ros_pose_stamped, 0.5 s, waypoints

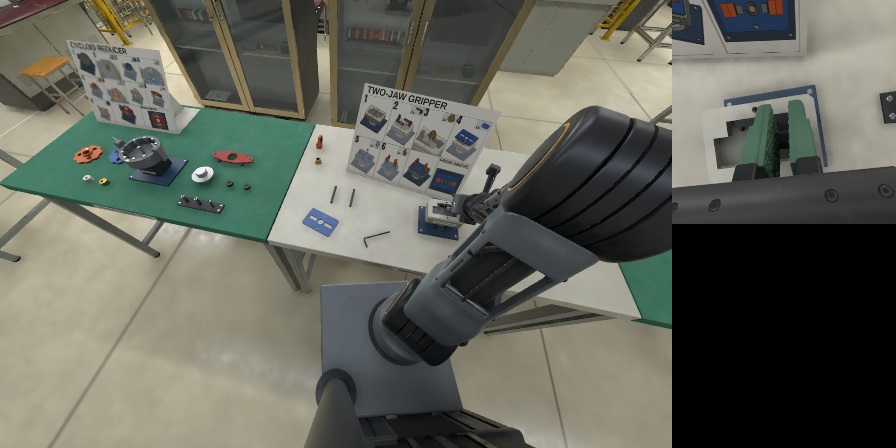R 383 -235 108, 62 -18 -76, -28 -96 0, 12. Base. Camera 7 163 661, 51 -3 -86, -5 -100 0
pose: {position: {x: 0.3834, y: -0.2347, z: 0.1079}, orientation: {x: 0.930, y: -0.132, z: 0.340, w: 0.047}}
gripper: {position: 0.0115}
base: {forward: 0.0000, left: 0.0000, turn_left: 0.000}

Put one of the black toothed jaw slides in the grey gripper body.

pose: {position: {x: 0.3809, y: -0.2446, z: 0.1059}, orientation: {x: 0.928, y: -0.135, z: 0.343, w: 0.051}}
gripper: {position: 0.0004}
